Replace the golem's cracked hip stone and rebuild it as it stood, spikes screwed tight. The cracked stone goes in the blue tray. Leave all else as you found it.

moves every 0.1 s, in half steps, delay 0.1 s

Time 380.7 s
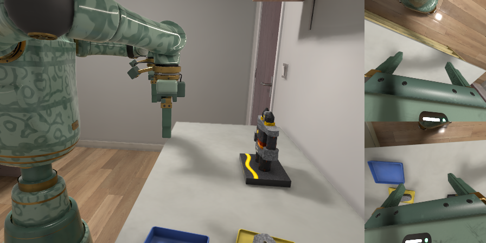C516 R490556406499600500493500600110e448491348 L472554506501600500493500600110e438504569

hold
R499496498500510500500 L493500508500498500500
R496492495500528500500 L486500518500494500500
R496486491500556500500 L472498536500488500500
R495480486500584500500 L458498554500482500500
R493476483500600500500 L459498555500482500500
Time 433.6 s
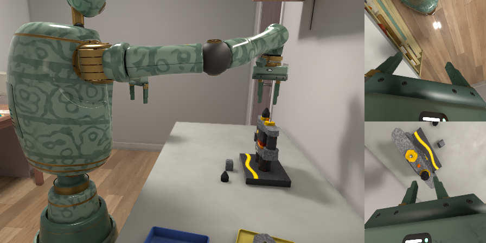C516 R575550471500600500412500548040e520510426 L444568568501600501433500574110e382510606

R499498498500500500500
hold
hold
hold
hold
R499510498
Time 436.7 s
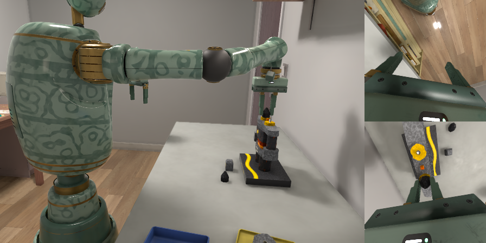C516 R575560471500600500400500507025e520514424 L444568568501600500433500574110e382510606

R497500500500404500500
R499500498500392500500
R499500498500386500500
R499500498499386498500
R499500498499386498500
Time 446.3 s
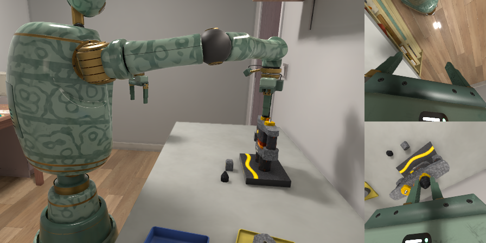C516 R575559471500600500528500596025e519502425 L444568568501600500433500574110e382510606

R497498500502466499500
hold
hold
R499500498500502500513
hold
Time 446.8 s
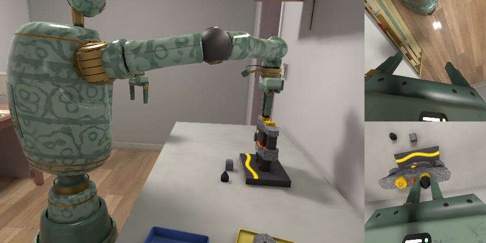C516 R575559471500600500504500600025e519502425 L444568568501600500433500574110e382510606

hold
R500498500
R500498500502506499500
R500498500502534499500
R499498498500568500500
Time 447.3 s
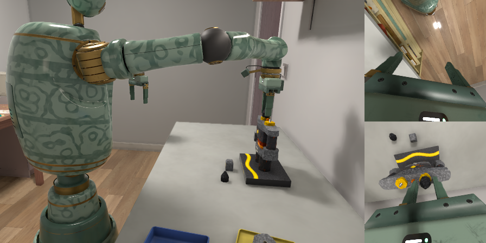C516 R575559471500600500509500600038e519502424 L444568568501600500433500574110e382510606

R499498498500594500500e502510499
R498498501500604500500
R500500500500610500500
R500500500500612500500
R499500498500612500500
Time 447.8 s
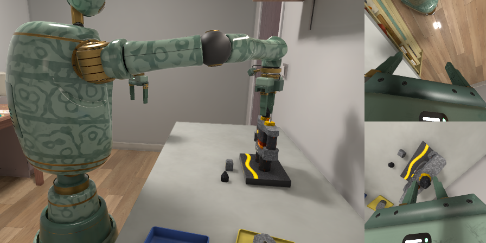C516 R575559471500600500583500556038e520504425 L444568568501600501433500574110e382510606

R497498500502612499500
R497498500502612499500
R500498500500612500500
R500500500500612500500
R500500500500612500500
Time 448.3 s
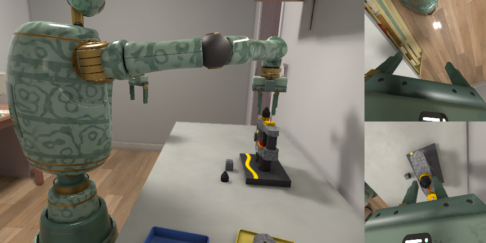C516 R575559471500600500591500459038e520506425 L444568568501600501433500574110e382510606

R499500498500612500500
R497498500500612500500
R498498501502612499500
R500498500502612499500
R499500498500612500500
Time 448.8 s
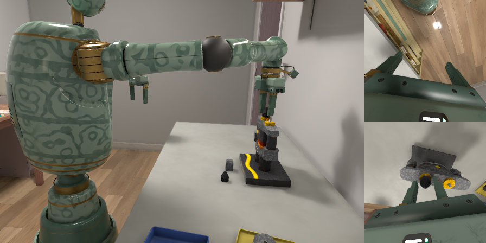C516 R575559471500600500513500401038e520508424 L444568568501600501433500574110e382510606

R499500498500612500500
R498498501500612500500
R499498498501612502500e501516502
R500498500500612500500
R499500498500612500500
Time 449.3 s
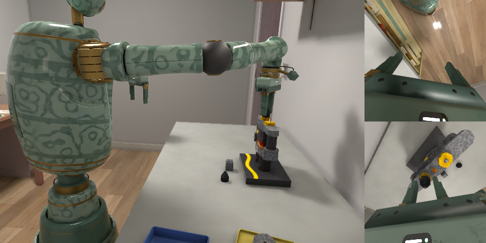C516 R575559471500600500422500437038e520511425 L444568568501600501433500574110e382510606

R498500501500610500500
R499500498500610500500
R500498500500612500500
R499498498500610500500
R498500501502600499500
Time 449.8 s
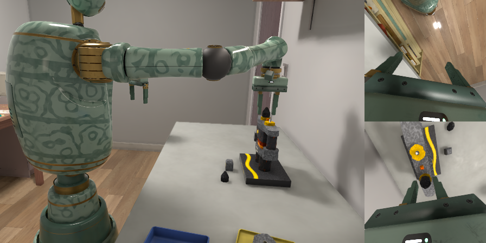C516 R575559471500600500403500523038e520513425 L444568568501600501433500574110e382510606

R498500501502586499500
R499500498501552502500
hold
R500498500500502500500
hold
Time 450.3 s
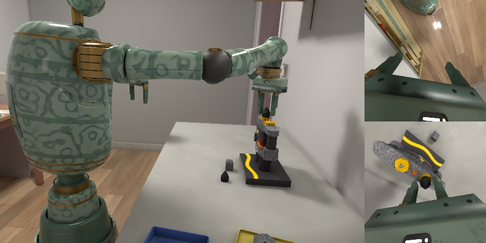C516 R575559471500600500433500574038e520515425 L444568568501600501433500574110e382510606

hold
R499498498500500500482
hold
hold
hold
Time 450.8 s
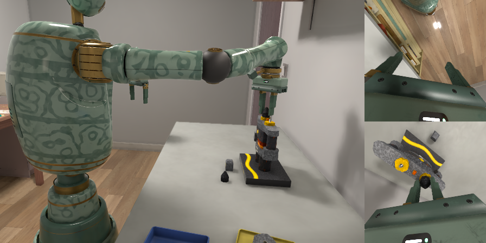C516 R575559471500600500433500574025e520515425 L444568568501600501433500574110e382510606

R499498498500494500500
R499498498500466500492
R499498498500432500500
R497498500500408500500
R499498498500396500504
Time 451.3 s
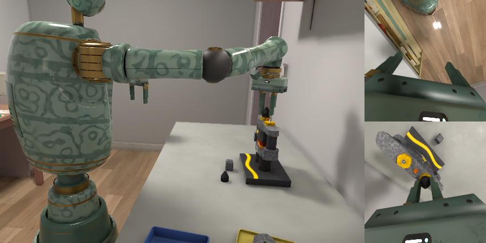C516 R575559471500600500413500549025e520514425 L444568568501600501433500574110e382510606

R499498498500390500500
R499498498500388500500
R499498498500388500500
R499500498499388498500
R499500498499388498500
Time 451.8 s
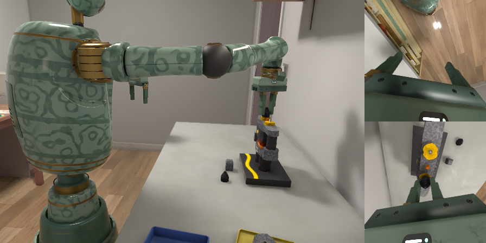C516 R575559471499600500408500462025e520511425 L444568568501600501433500574110e382510606

R499500498499388498500
R499500498499388498500
R499500498499386498500
R499500498499388498500
R499500498499388498500
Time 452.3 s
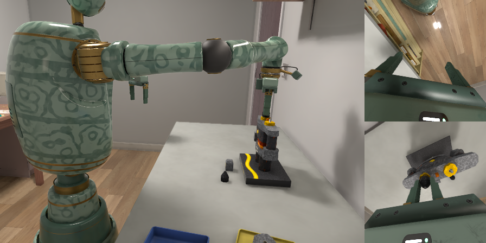C516 R575559471499600500494500400025e520508425 L444568568501600500433500574110e382510606

R500500500499388498500
R500500500499388498500
R499500498499388498500
R499500498499388498500
R499500498499388498500
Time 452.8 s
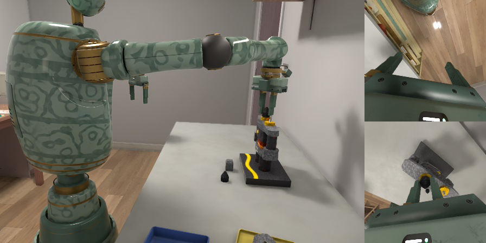C516 R575559471500600500582500442025e520505424 L444568568501600501433500574110e382510606

R499500498499388498500
R500500500499388498500
R498500501499388498500
R498500501499388498500
R497500500499388498500
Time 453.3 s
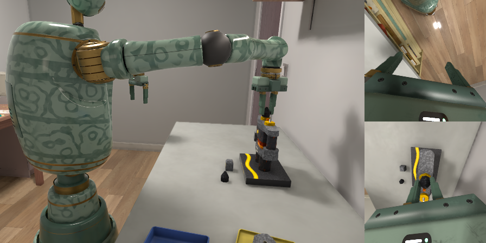C516 R575559471500600500596500530025e520504425 L444568568501600501433500574110e382510606

R497500500499388498500
R497500500500390500500
R497500500500398500500
R497500500500414500500
R497500500500448500500
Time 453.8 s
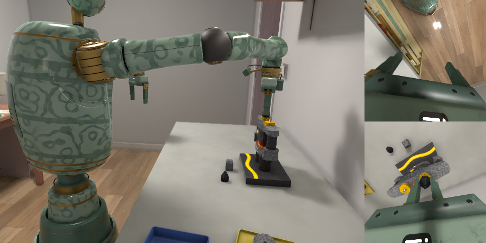C516 R575559471500600500520500598025e519502425 L444568568501600501433500574110e382510606

hold
hold
hold
R497500500500500500513
hold
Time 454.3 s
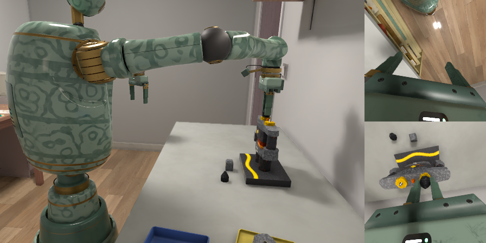C516 R575559471500600500505500600025e519502425 L444568568501600501433500574110e382510606

hold
hold
R500498500502520499500e502508496
R500498500502552499500
R499498498500582500500
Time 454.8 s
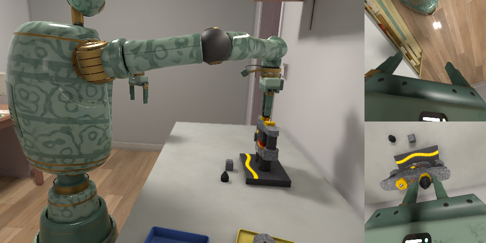C516 R575559471500600500522500598038e519503424 L444568568501600500433500574110e382510606

R499498498500600500500
R500500500500610500500
R500500500500612500500
R498498501502610499500
R499498498502612499500
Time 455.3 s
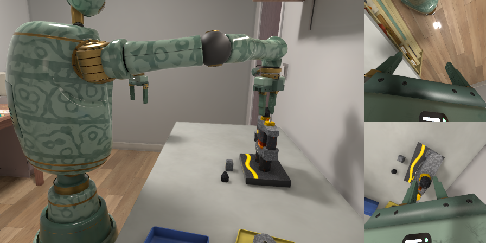C516 R575559471500600499588500547038e520504425 L444568568501600501433500574110e382510606

R499500498500612500500
R499500498500612500500
R498498501500612500500
R500498500502612499500
R500500500502612499500
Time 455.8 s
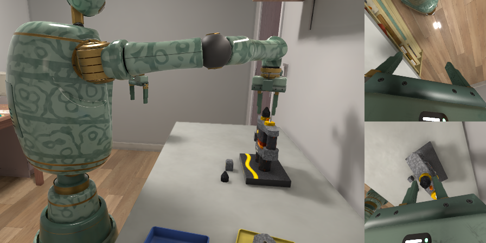C516 R575559471500600500581500441038e520506425 L444568568501600501433500574110e382510606

R499500498500612500500
R499498498500612500500
R498498501500610500500
R497500500500610500500
R497500500500612500500
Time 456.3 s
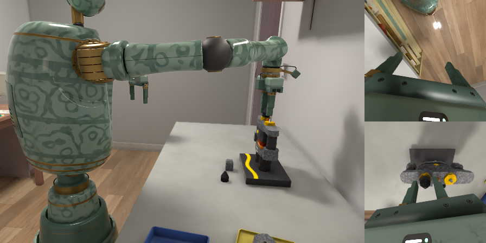C516 R575559471500600499493499400038e520508425 L444568568501600501433500574110e382510606

R500498500502612499500
R500498500502612499500
R499500498501612502500e501518502
R499500498501612502500
R500500500500612500500
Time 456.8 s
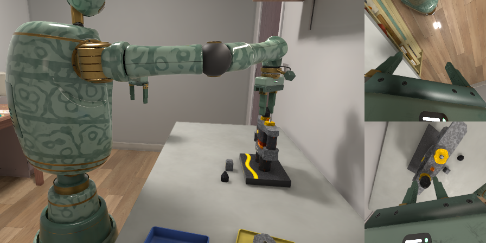C516 R575559471499600501411500454038e520511424 L444568568501600501433500574110e382510606

R500498500500612500500
R498498501500612500500
R497498500500612500500
R499500498500606500500
R499500498500594500500
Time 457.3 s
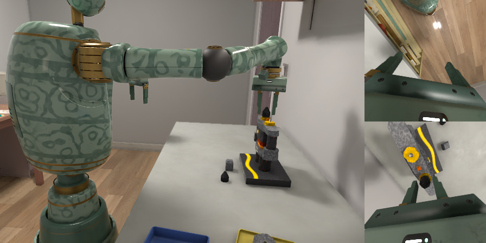C516 R575559471500600500414500550038e520514425 L444568568501600501433500574110e382510606

R500500500500568500500
R500498500500534500500
hold
hold
hold
R499500498500500500482
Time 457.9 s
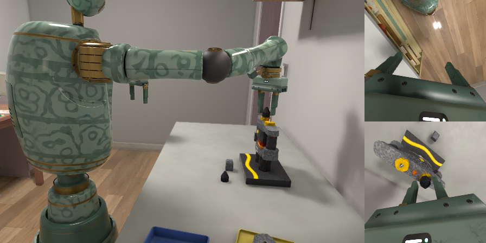C516 R575559471500600500433500574038e520515425 L444568568501600501433500574110e382510606

hold
hold
hold
R500498500500482500500
R500498500500450500493
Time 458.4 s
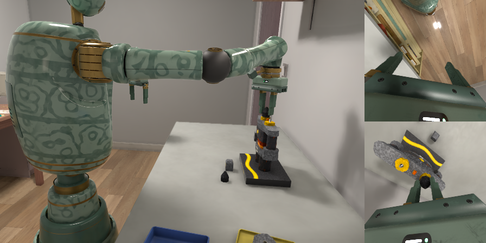C516 R575559471500600500430500571025e520515425 L444568568501600501433500574110e382510606

R500498500500420500500
R499498498500402500500
R499498498500394500504
R497498500500390500500
R497498500500392500500
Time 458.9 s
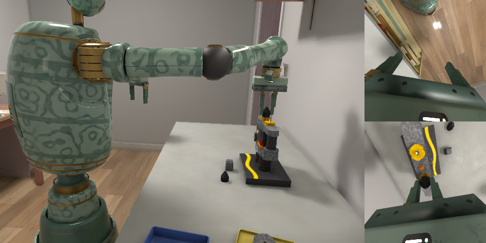C516 R575559471500600500400500493025e520512424 L444568568501600501433500574110e382510606

R497498500500392500500
R497498500500392500500
R499498498500390500500
R499496498500390500500
R499496498499390498500
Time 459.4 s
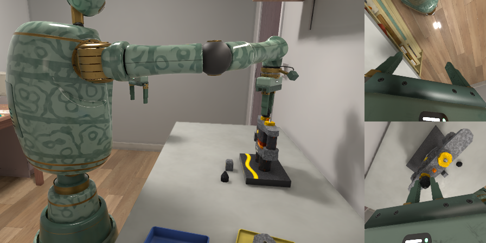C516 R575559471499600500451500413025e520509424 L444568568501600500433500574110e382510606

R497496500499392498500
R497496500499392498500
R497496500499390498500
R499496498499390498500
R499496498499390498500
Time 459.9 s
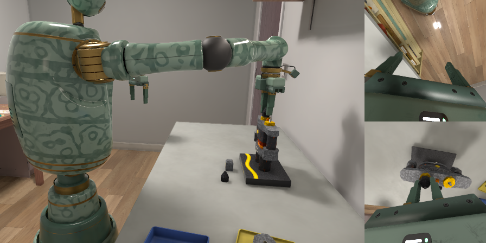C516 R575559471499600500546500411025e520507424 L444568568501600501433500574110e382510606

R499496498499390498500
R499496498499390498500
R499496498499390498500
R499496498499390498500
R499494498499390498500
